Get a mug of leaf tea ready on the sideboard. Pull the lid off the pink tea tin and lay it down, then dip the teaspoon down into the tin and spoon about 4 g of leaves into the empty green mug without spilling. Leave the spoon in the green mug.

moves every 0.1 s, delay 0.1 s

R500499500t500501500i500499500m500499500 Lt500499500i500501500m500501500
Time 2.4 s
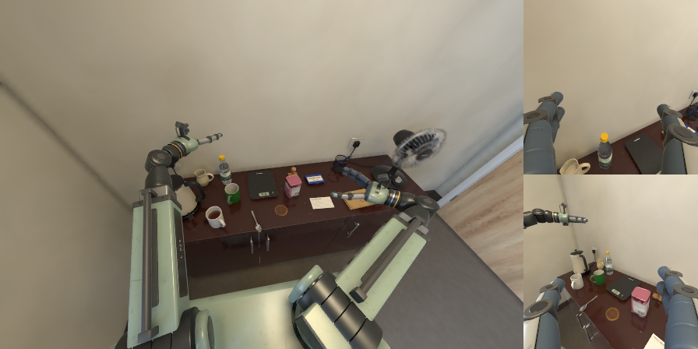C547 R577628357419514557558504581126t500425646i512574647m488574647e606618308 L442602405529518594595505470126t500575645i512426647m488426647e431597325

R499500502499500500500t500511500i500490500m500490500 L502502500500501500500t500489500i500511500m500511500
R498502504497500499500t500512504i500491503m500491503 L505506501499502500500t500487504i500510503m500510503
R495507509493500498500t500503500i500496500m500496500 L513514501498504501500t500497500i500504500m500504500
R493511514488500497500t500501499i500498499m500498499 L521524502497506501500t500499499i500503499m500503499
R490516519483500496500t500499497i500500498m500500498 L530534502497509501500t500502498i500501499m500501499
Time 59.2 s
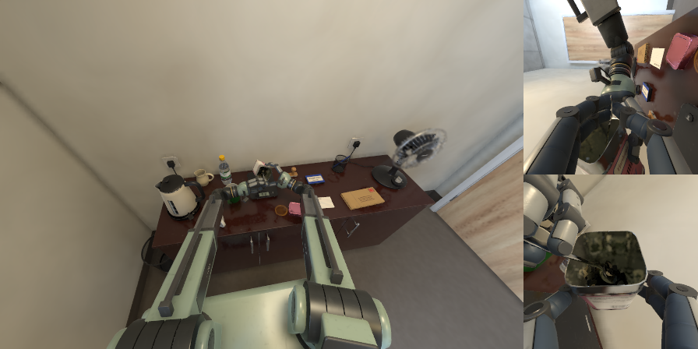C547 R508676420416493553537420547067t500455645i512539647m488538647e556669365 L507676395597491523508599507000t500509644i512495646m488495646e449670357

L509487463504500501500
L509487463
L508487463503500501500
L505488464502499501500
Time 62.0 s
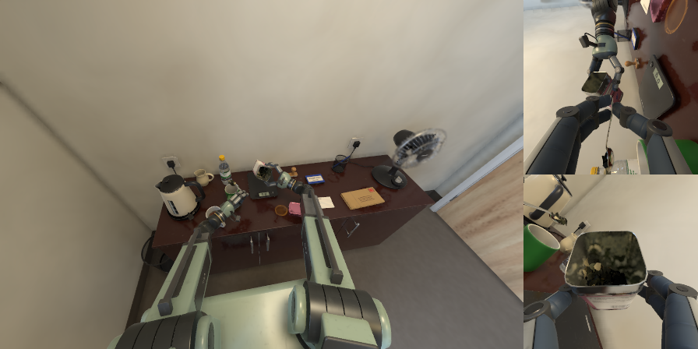C547 R508676420416493553537420547067t500455645i512539647m488538647e556669365 L480683386567498574495600507000t500509644i512495646m488495646e443670320

L501504504480497487500
L499503507476496482500
L497500510473495479500
L494497513472494476500
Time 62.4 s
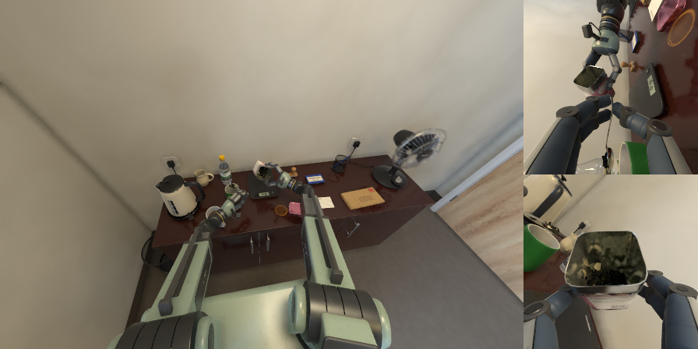C547 R508676420416493553537420547067t500455645i512539647m488538647e556669365 L480685387565506576512598482000t500509644i512495646m488495646e444667320

L491492516472494475500
L488489518472493474500
L486487520472492473500
L484487522473491472500
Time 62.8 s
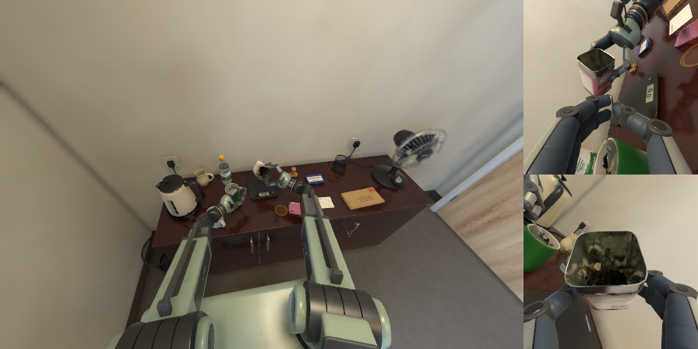C547 R508676420416493553537420547067t500455645i512539647m488538647e556669365 L477682393562513578540580455000t500509644i512495646m488495646e443662324

L482488523473491472500
L480489523474491472500
L479491523474491472500
L478494522474491471500
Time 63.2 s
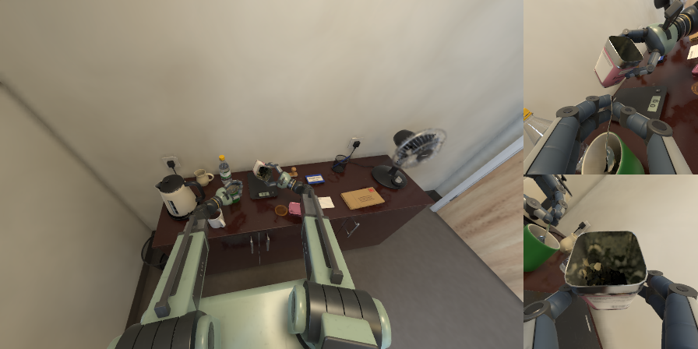C547 R508676420416493553537420547067t500455645i512539647m488538647e556669365 L472679400559518579562552441000t500509644i512495646m488495646e440658329

L478497521475491472500
L480499520477491474500
L483501516481493479500
L487501511486495485500t500479488i500520489
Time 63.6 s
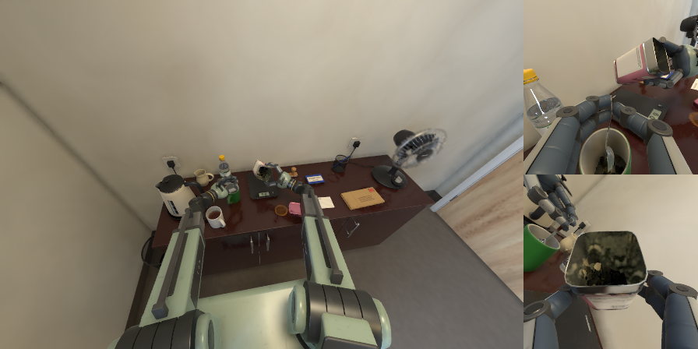C547 R508676420416493553537420547067t500455645i512539647m488538647e556669365 L465679407557523579579510439000t500509644i512495646m488495646e434655337

L496497503495498494500
L505492496504501504500
L515487486514504514500
L523483479522507522500
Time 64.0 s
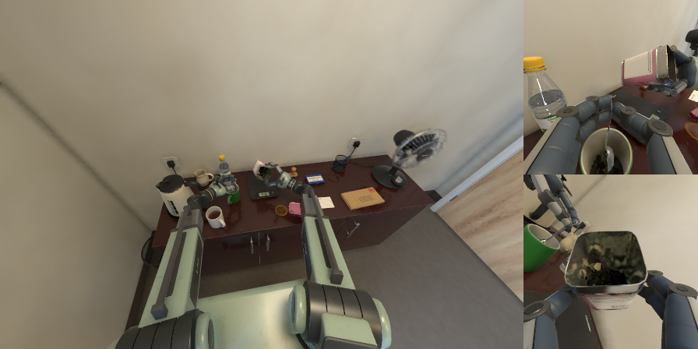C547 R508676420416493553537420547067t500455645i512539647m488538647e556669365 L465677407557523579579509440000t500509644i512495646m488495646e435654336

L529483472529509528500
L531485468533510532500
L531489465536511533500
L529492463537511531500
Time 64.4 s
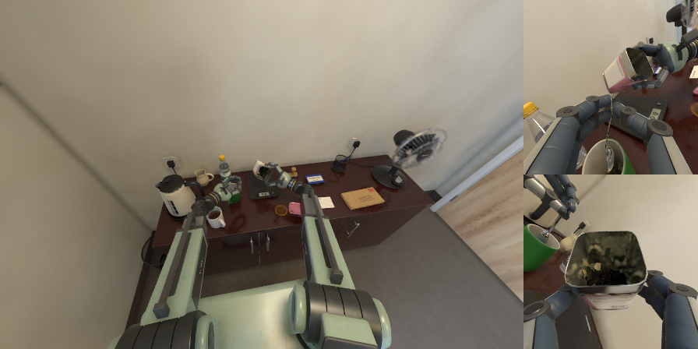C547 R508676420416493553537420547067t500455645i512539647m488538647e556669365 L474672397560515579562553443000t500509644i512495646m488495646e441653327

L529492462537514526500
L530491461535517521500
L532487461532522515500
L534484461528526511500
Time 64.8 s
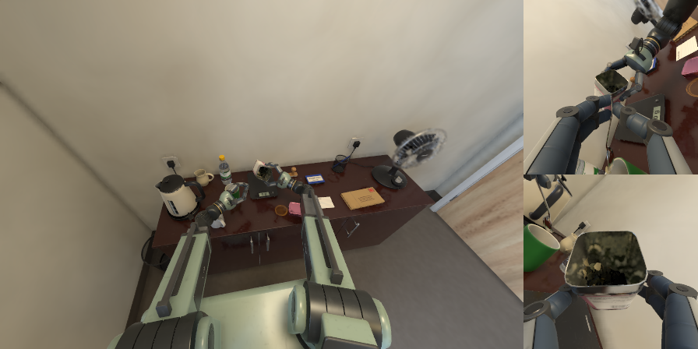C547 R508676420416493553537420547067t500455645i512539647m488538647e556669365 L484669385571501571536585463000t500509644i512495646m488495646e444657320

L535481463523529507500
L535481467519530504500
L537482474513529503500
L539485482509526502500
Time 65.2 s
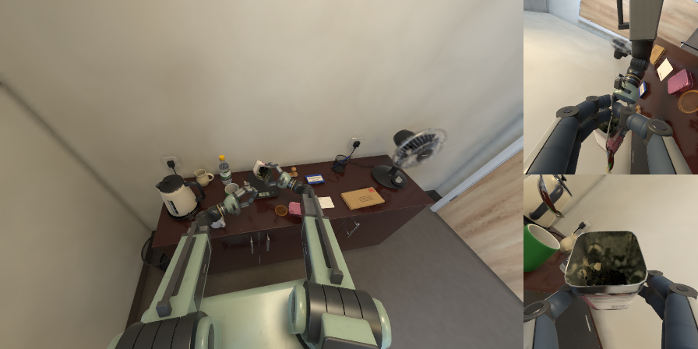C547 R508676420416493553537420547067t500455645i512539647m488538647e556669365 L496663373589492544521595475000t500509644i512495646m488495646e444657324

L542490491505520502500
L541496498503514501500
L535500503
L526502504
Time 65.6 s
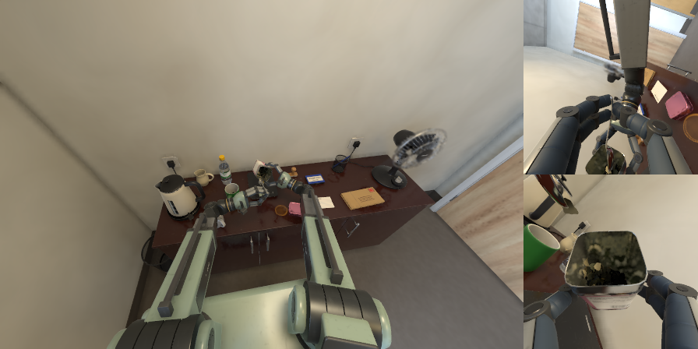C547 R508676420416493553537420547067t500455645i512539647m488538647e556669365 L509661370596491526515596476000t500509644i512495646m488495646e451656331

L515501504500501500500
L507500502
hold
hold
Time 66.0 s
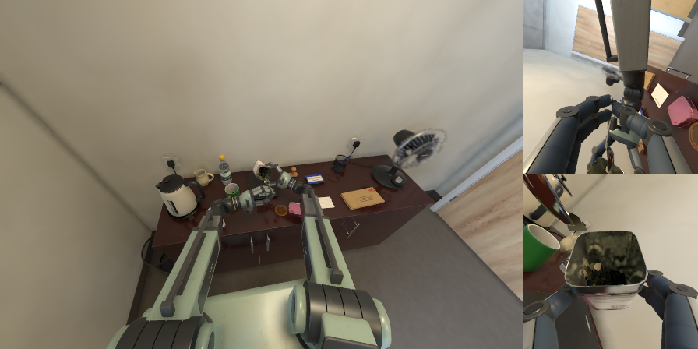C547 R508676420416493553537420547067t500455645i512539647m488538647e555669365 L513662371596491526515596476000t500509644i512495646m488495646e454656333

hold
hold
L498501504
L497504510
L494509520500501499500
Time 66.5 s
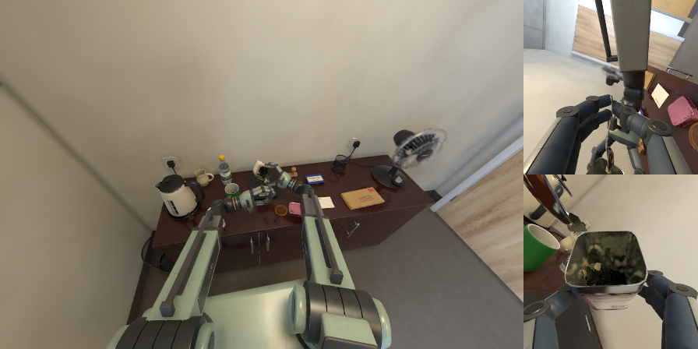C547 R508676420416493553537420547067t500455645i512539647m488538647e556669365 L513662372596491526515596476000t500509644i512495646m488495646e454657334

L492514529
L490518537
L489520541
L489519540
